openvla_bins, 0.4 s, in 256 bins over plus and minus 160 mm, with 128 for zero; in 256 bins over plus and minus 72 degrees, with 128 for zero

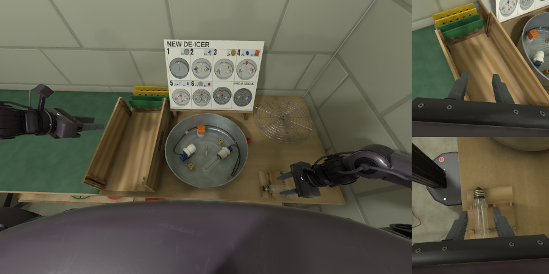R 299 190 598, -38 47 80, 3 -86 52, 46. L -390 -49 538, 34 -7 94, 85 46 -27, 43. Base. Camera 686, 0 -51 -86

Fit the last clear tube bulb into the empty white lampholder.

131 147 158 128 129 129 106 128 128 128 128 128 128 99 128 128 128
